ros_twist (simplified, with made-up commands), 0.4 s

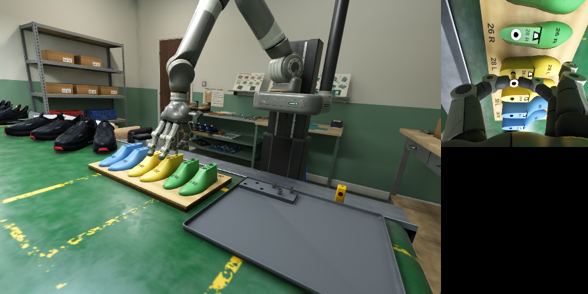R 502 -208 102, 5 0 -100, 99 9 5, 12, tips 0 -20 158, 30 102 174, 0 16 160, -30 95 176. Base. Camera 1006 359 317, -78 -57 -26, -60 80 7

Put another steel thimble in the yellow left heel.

twist: {linear: {x: 0.000, y: 0.001, z: -0.023}, angular: {x: 0.00, y: 0.00, z: 0.00}}
gripper: {position: 0.000}
thumb: {thumb_x: 0.000, thumb_y: 0.000, thumb_z: 0.000}
index: {index_x: 0.000, index_y: 0.000, index_z: 0.000}
middle: {middle_x: 0.000, middle_y: 0.000, middle_z: 0.000}
ring: {ring_x: 0.000, ring_y: 0.000, ring_z: 0.000}
cmd_vel: {linear: {x: 0.000, y: 0.000}, angular: {z: 0.000}}
